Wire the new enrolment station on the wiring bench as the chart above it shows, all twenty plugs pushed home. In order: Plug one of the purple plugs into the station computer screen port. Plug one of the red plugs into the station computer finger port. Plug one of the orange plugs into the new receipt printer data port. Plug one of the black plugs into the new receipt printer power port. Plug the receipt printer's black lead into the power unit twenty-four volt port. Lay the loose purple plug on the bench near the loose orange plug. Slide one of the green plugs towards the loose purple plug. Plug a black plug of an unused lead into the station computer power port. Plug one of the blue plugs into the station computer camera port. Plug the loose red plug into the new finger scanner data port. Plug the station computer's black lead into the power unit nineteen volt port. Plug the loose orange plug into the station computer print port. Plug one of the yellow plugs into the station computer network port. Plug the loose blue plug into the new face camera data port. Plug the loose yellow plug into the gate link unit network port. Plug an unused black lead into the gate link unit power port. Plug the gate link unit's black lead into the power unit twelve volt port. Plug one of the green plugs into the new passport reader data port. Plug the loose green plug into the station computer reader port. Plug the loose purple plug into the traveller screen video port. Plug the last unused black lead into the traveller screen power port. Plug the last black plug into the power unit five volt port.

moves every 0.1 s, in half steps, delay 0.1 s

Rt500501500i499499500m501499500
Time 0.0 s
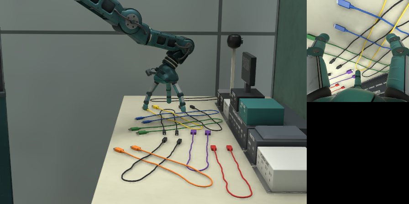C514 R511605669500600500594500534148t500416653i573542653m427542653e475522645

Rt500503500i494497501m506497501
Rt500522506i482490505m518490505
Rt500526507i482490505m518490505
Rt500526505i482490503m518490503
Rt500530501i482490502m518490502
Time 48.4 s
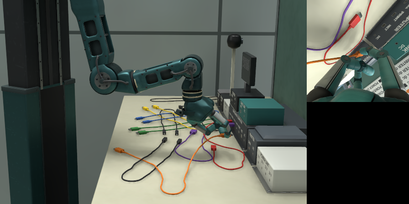C514 R554606577566574513572432516025t500529607i512507650m484509651e464563584

R529496500501526498500
R522498500500518500500
R510498500500510500500
R503498499
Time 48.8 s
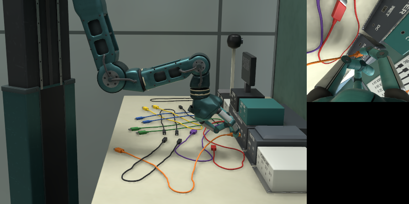C514 R560605577568573500573432501025t500529607i512507650m484509651e469562584

hold
hold
hold
R502514501503504499500
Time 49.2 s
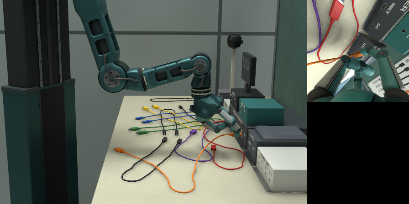C514 R560605577568573499573432500025t500529607i512507650m484509651e469561584

R504530501507506500500
R504542501510508500500
R506540502510508500500
R509536501507506500500
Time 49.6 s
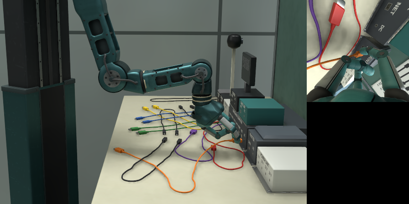C514 R561611577568573500573432493025t500529607i512507650m484509651e470561584

R513526499
R514516500
R516508501
R516504501
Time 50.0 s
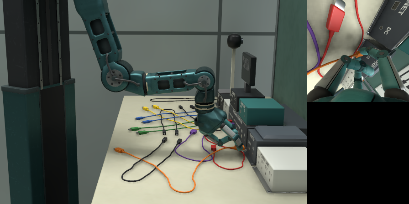C514 R564616577568573500573432491025t500529607i512507650m484509651e472561584

R514500500
R514500500
R517500500
R519500501
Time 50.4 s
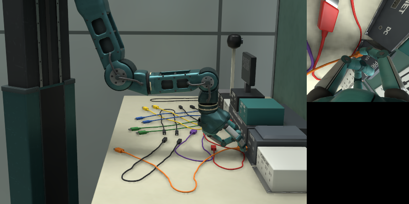C514 R566616577568573500573432491025t500529607i512507650m484509651e474560583

R521498502
R520500499
R521500497
R523500499
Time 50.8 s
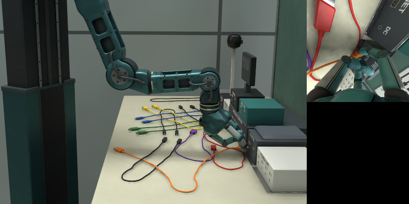C514 R567616577568574500573433491024t500529607i511507649m484509651e476559583

R523500501t500500499i490494495
R514502500
R508500498
R501498498t500500501
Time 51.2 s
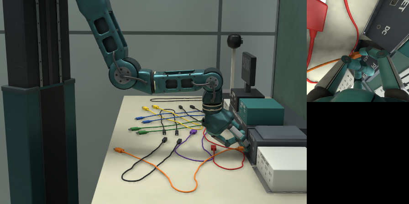C514 R569616577568573500573432491024t500529606i511507649m484510651e478559583

R497498498
R496498499
hold
hold
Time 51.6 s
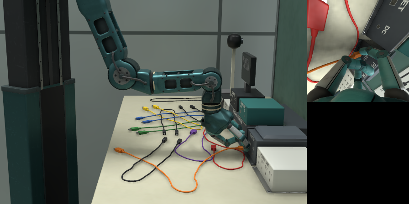C514 R569616577568573500573432491025t500529607i511507649m483510651e477559583

hold
R498500499
Rt500500499i506503499m498501500
Ri507504499m496502500
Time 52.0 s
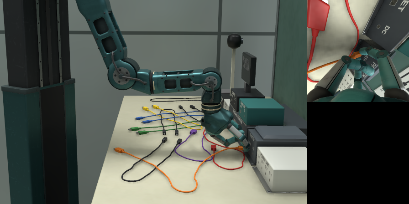C514 R569616577568573500573432491025t500529607i512507650m483510651e477559583

Ri507504499m495503500
Ri507504499
Rt500500501i504502502m500500501
Ri501501503
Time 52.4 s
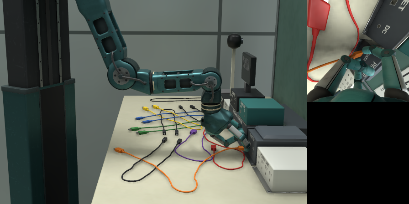C514 R569616577568573500573432491034t500530606i519511648m479512652e477559583

Ri498499503m502499501
Ri498499502m502499500
hold
hold
R491502499495496504500
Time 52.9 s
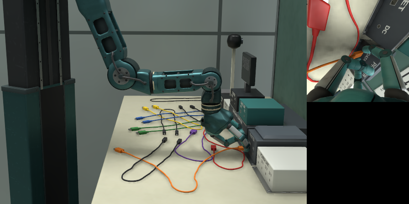C514 R569616577568573500573432491033t500530607i519511652m481511652e476559583

R484504499493490507500
R482504498492488509500
R487504498493490507500
R493502500
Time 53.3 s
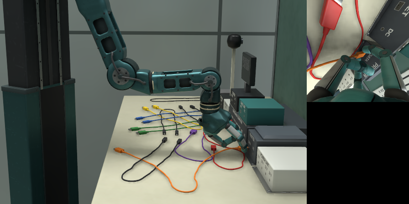C514 R566617577565576501576435497032t500530607i519511652m481511652e476559583

hold
hold
Ri493496501m508495500
Ri485492493m515491492
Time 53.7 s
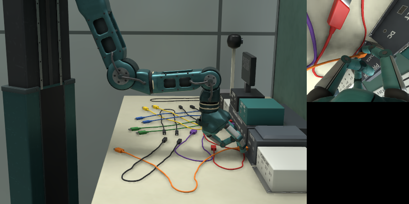C514 R565617577564577501577436500032t500530607i519511652m481511652e476559584

Ri485491492m515491492
Ri485491491m515491491
Ri485491491m515491491
hold
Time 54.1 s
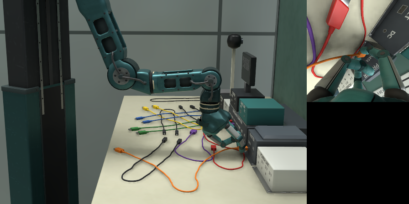C514 R565617577564577501577436500025t500529607i514508651m486508651e476559584

hold
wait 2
R510500500
R520500499
R524496500
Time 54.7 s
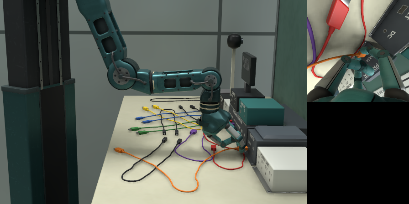C514 R566617577564577501577436500025t500530607i514508651m486508651e477559584

R527494499
R526496501
R526496501
R527496499
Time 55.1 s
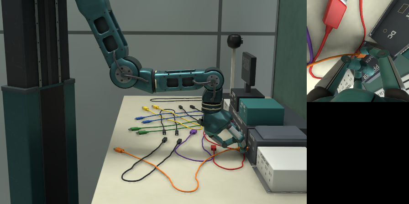C514 R566617577563578501578437500024t500530607i514508651m487508650e479558583

hold
Rt500500499
R517496500
R510496500
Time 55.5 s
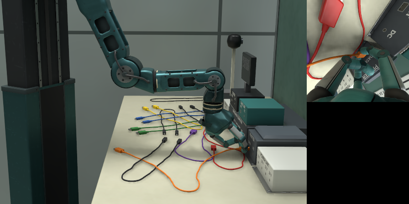C514 R567617577563577501577437500024t500530607i514508650m487508650e480558583

R502496501
R500498500
hold
hold
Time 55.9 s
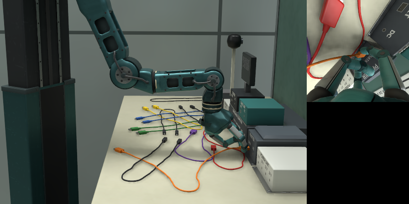C514 R567617577564577501577436500025t500530606i514508651m486508651e478558583

Ri503502499m497502499
Ri507504499m493504499
hold
Ri508504499m492504499
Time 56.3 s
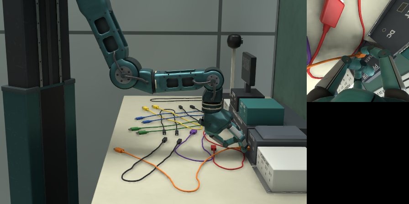C514 R567617577564577501577436500028t500529606i516509650m484509650e478558583

Ri502501501m498501501
Ri499499502m501500502
Rt500500501m503498503
Ri497498502
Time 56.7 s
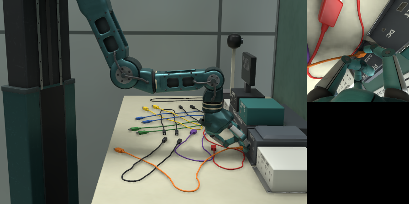C514 R567617577564577501577436500036t500530606i522512650m479512650e478558583

hold
hold
hold
R492484502
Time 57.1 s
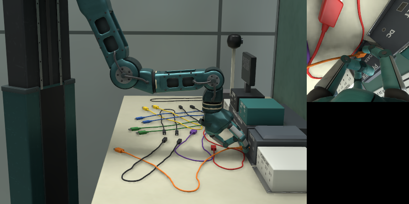C514 R567617577564577501577436500032t500530607i519511652m481511652e478558583

R481466504500496500500
R462460513498478499500
R445464523498460499500
R430472535500444500500
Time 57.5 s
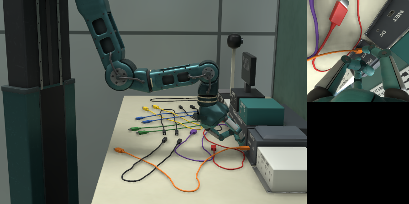C514 R562611579564577506576436508032t500530607i519511652m481511652e474560584

R423480539500436500500
R421490541500432500500
R420496542500432500500
R422500544500434500500
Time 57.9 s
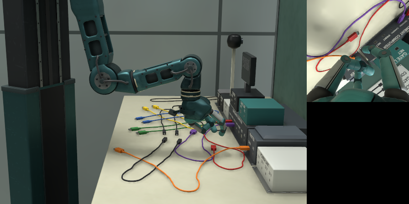C514 R546607587555576533565436540032t500530607i519511652m481511652e463563584

R424502545500434500500
R430506542500438500500
R437510539501444503500
R446516533501452503500
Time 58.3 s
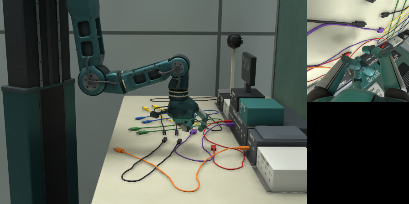C514 R530608597535577554541436564032t500530607i519511652m481511652e454564586

R456518526500460500500
R468516519500470500500
R477512516500480500500
R487508508500488500500
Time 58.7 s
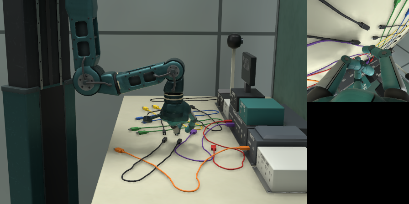C514 R522611602520577561524436573032t500530607i519511652m481511652e450564587

hold
hold
hold
hold
R500512500
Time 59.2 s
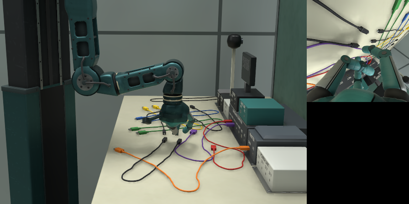C514 R520612603518577562521436574032t500530607i519511652m481511652e449564587

R500526500500502500500
R500534500
R500532500
R498526499
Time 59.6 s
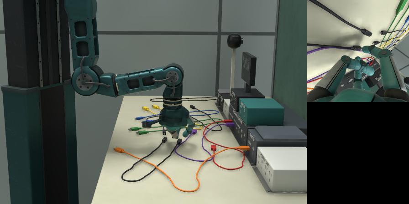C514 R520616603518577562522436574032t500530607i519511652m481511652e448565587

R498518499
R500510500
hold
hold
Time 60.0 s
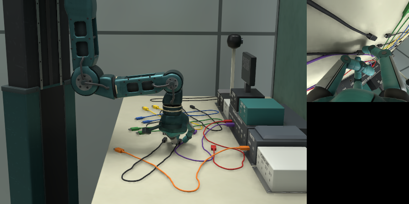C514 R520620602518577562522436574032t500530607i519511652m481511652e448565587

hold
Ri493496501m507496501
Ri485491492m515491492
Ri485491492m515491492
Ri485491491m515491491
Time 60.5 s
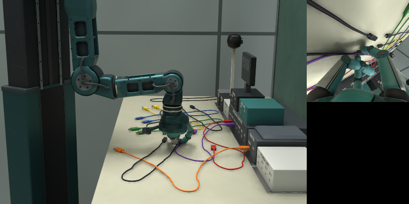C514 R520620603518577562522436574024t500530607i513508652m487508652e448565587

Ri485492491m515492491
Rm515492491
Ri485492490
hold
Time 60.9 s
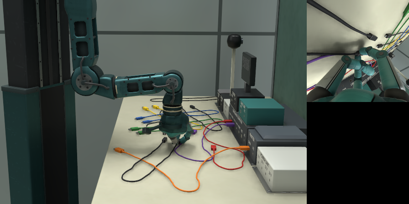C514 R520620603518577562522436574021t500530607i512507650m489507650e448565587

hold
hold
hold
hold
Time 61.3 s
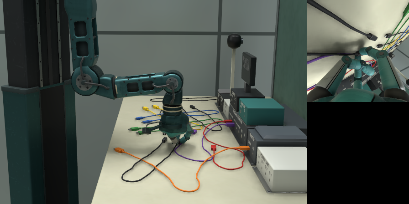C514 R520620603518577562522436574021t500530607i512507650m489506650e448565587

hold
hold
hold
hold
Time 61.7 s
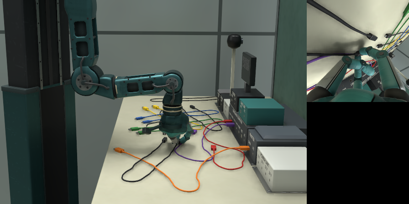C514 R520620603518577562522436574021t500530607i512507650m489506650e448565587

hold
hold
hold
hold
hold
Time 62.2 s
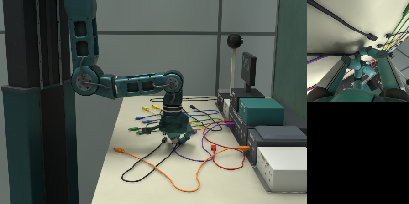C514 R520620603518577562522436574021t500530607i512507650m489506650e448565587

hold
hold
hold
hold
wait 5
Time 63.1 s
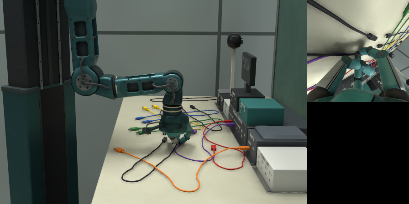C514 R520620603518577562522436574021t500530607i512507650m489506650e448565587

hold
hold
R500486500
R501472498
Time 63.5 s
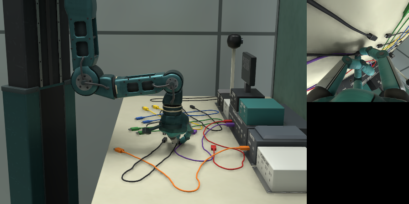C514 R520620603518577562522436574021t500530607i512507650m489506650e448565587

R508460491
R515460486
R518464484
R515474486
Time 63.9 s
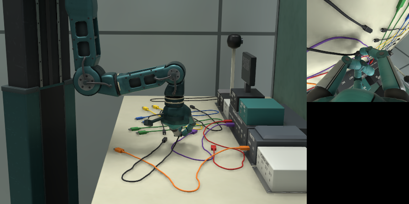C514 R522612601518577561522436574021t500530607i512507650m489506649e450564586

R510484490
hold
hold
hold
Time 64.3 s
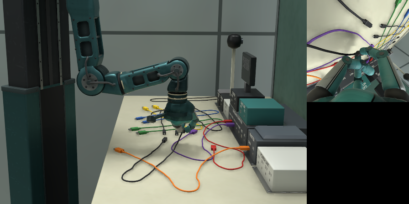C514 R524609599518577562522436574021t500530607i512507650m489506649e453564586

hold
hold
hold
hold
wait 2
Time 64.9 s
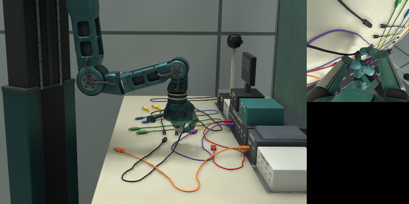C514 R524609599518577562522436574021t500530607i512507650m490506649e453564586

hold
hold
hold
hold
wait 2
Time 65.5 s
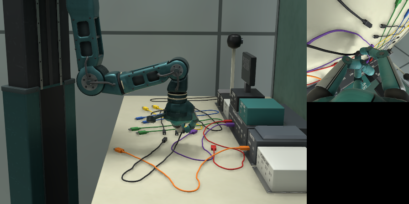C514 R524609599518577562522436574021t500530607i513507650m490506649e453564586

hold
hold
hold
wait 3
R508498491500510500500
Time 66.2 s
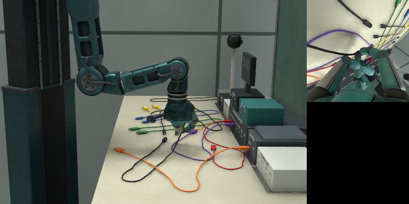C514 R524609599518577562522436574021t500530607i513507650m490506649e453564586

R518498481500520500500
R529496469502532501500
R538494458503542499500
R548492448501554498500
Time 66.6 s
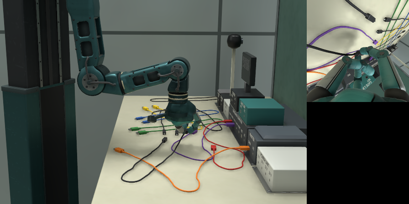C514 R527609595526577559531436570021t500530607i513507651m490506649e454564585

R554492442501560498500
R557492442500562500500
R558490443500564500500
R558492443501564498500
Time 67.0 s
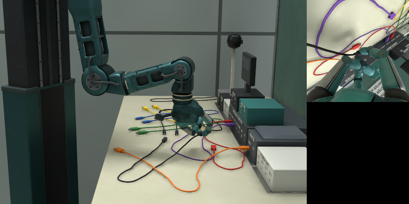C514 R539607584547576545555434552021t500530607i513508651m490506649e458564584

R560492444501562498500
R557492449501556498500
R550492454501552498500
R542494463501544498500
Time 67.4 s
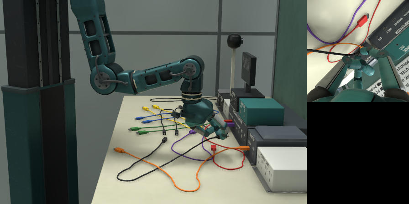C514 R551606572562575522571434523021t500530607i513508651m490506649e465562582

R535494470500536500500
R526496476500526500500
R520496482500518500500
R508498491500510500500
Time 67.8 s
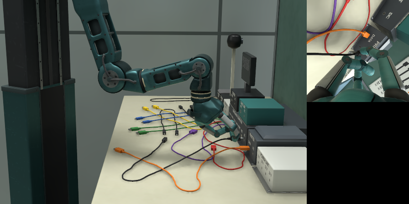C514 R559605565566575505575433503021t500530607i513508651m490506649e471561580

R504498498
hold
hold
hold
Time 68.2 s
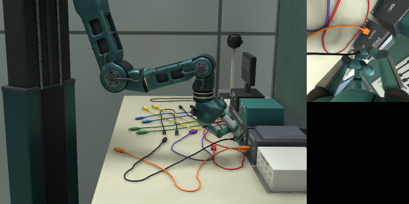C514 R560605564567575502575433500021t500530607i513508651m490506649e472560580

hold
hold
hold
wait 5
R502520501498502499500
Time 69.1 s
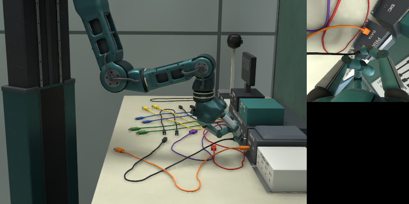C514 R560605564567575502575433500021t500530607i513508651m490505649e472560580

R504540501
R507552500
R512544501
R516532501499500502500
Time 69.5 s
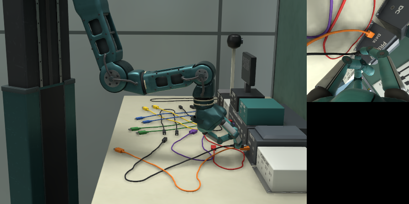C514 R561611564567574501574433500021t500530607i513508651m491505649e472560580

R520516499
R520506499
R517500500
R513500502
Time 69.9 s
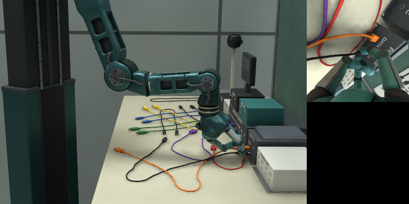C514 R565616564566575500575434500021t500530607i514508651m491505649e475559580

R514500500
R516500501
R519498501
R522498500499500497500
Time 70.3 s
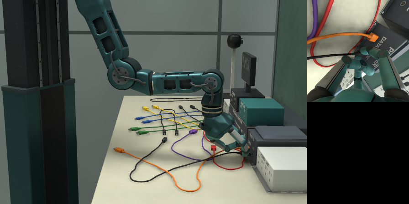C514 R566616564566575500575434500021t500530607i514508651m491505648e478558579

R523498501
Rt500499497
hold
R512498501t500500499
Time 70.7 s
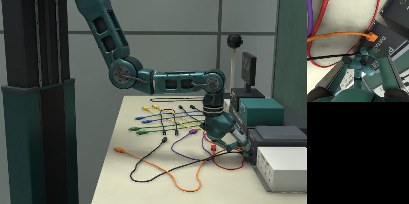C514 R567616564566575500575434500020t500529606i513508650m491505648e479558579

R503498502
R502498501
Rt500500501m513492492
hold
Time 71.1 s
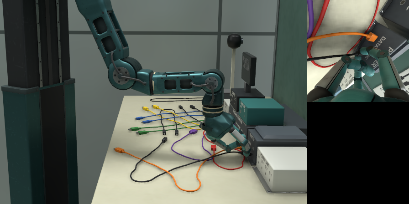C514 R567616564567575500575433500021t500529605i513508650m491505649e478558579

hold
Rt500500498i502501498m498501498
Ri507504499m493504499
Ri507504499
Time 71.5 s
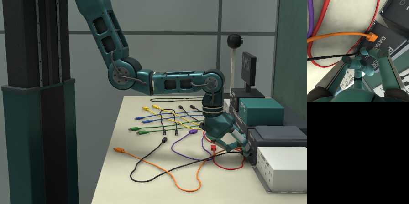C514 R567616564567575500575433500021t500529606i514508650m490506648e478558579

Ri508505499m493504499
Ri502501501m493504501
Rt500500501i498499503m497502504
Ri495497502m502499503
